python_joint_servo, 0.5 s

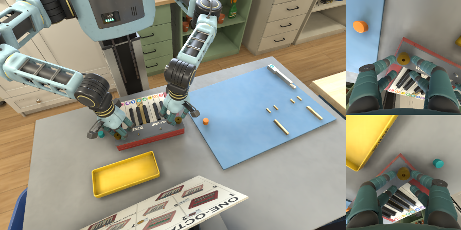R joints 95 42 -107 93 -80 75 11, 492 -172 68, -7 9 -99, -80 -60 0, 29, tips 18 -23 131, 19 22 131, -19 22 131, -19 -22 131. L joints 80 9 -85 60 -92 92 -24, 525 25 70, -16 -4 -99, 26 -96 -1, 30, tips 18 23 131, 19 -23 131, -19 -22 131, -19 22 131. Torso joints 700. Base. Camera 922 -153 630, -57 24 -79, 45 89 -5
right.servo_j([1.663, 0.732, -1.871, 1.621, -1.398, 1.305, 0.194])
right.gripper.move(0.029)
right.move_thumb(0.018, -0.023, 0.131)
right.move_index(0.019, 0.022, 0.131)
right.move_middle(-0.019, 0.022, 0.131)
right.move_ring(-0.019, -0.022, 0.131)
left.servo_j([1.398, 0.156, -1.477, 1.042, -1.609, 1.610, -0.424])
left.gripper.move(0.030)
left.move_thumb(0.018, 0.023, 0.131)
left.move_index(0.019, -0.023, 0.131)
left.move_middle(-0.019, -0.022, 0.131)
left.move_ring(-0.019, 0.022, 0.131)
torso.move(0.700)
base.move(0.000, 0.000, 0.000)

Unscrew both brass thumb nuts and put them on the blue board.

right.servo_j([1.726, 0.741, -1.954, 1.669, -1.482, 1.169, 1.585])
right.move_index(0.019, 0.023, 0.131)
right.move_ring(-0.019, -0.021, 0.131)
left.servo_j([1.456, 0.119, -1.585, 1.047, -1.685, 1.647, -1.714])
left.gripper.move(0.029)
left.move_ring(-0.019, 0.021, 0.131)
